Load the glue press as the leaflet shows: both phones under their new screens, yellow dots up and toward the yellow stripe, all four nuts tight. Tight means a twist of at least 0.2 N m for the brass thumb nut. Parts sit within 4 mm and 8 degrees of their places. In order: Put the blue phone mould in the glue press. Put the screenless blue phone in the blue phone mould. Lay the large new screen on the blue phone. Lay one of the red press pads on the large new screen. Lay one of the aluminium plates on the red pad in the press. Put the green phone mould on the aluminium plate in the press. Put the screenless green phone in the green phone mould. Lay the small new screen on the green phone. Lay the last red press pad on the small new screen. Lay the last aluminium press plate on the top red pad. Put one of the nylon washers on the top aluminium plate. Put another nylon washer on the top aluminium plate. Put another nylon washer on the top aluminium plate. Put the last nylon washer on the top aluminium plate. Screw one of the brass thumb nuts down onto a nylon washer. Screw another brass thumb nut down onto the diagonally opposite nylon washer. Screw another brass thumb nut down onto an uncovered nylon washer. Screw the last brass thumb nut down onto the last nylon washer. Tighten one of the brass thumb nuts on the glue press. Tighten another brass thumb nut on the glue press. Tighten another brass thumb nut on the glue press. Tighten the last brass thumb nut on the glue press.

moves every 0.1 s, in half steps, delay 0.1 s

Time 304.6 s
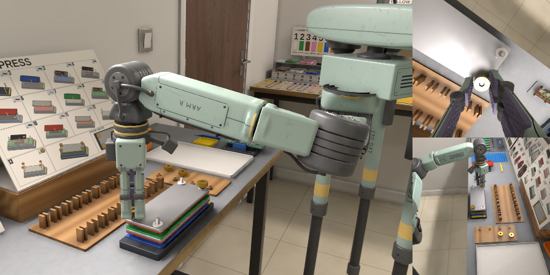C518 R466591424500600500522500402029e552547400

R501500498500378500500
R501500498500376500500
R501500498500376500500
R498498499500378500500
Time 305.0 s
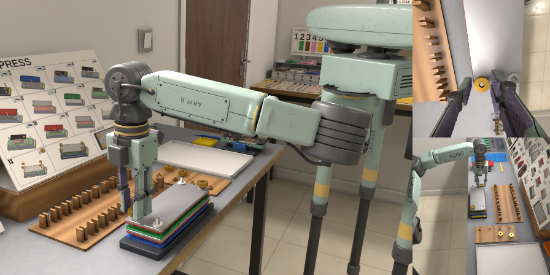C518 R466591424500600500590500456031e553543401

R500500500500380500500
R500500500500376500500
R501500498500378500500
R501498498500376500500
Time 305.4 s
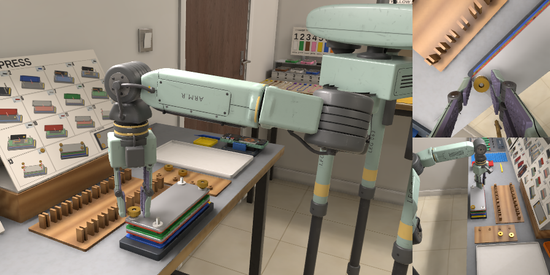C518 R466591424500600500591500542031e553539402

R500500500500380500500e503488503
R500500500500378500500e502496501
R500500500500376500500
R502500501500378500500e501504498
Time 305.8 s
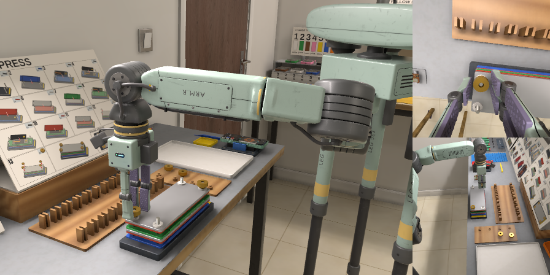C518 R466591424500600500524500597031e554535403

R502500501500376500500
R500502500500376500500e501506498
R500498500500378500500e498504499
R500500500500378500500
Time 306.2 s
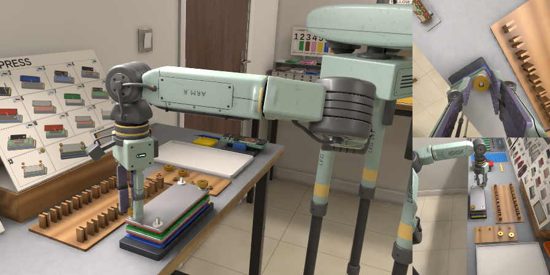C518 R467591424500600500440500580031e555535403

R500500500500378500500e500498500
R500500500500378500500e498502499
R500500500500376500500
R500500500500376500500e498502499
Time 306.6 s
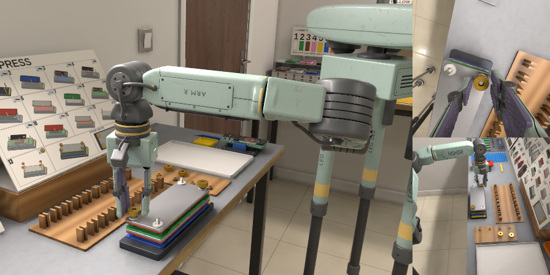C518 R467591424500600500400500504031e555535403

R499498502500376500500
R500502500502394501488
R500500500500474500500
R502500501500566500500e496524492
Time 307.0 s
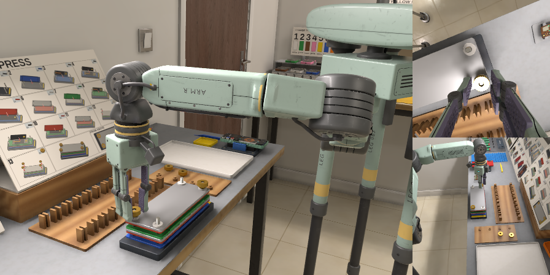C518 R466591424500600500432500427030e555533404

R500500500500614500500
R500500500500622500500
R500500500500622500493
R500500500500624500504
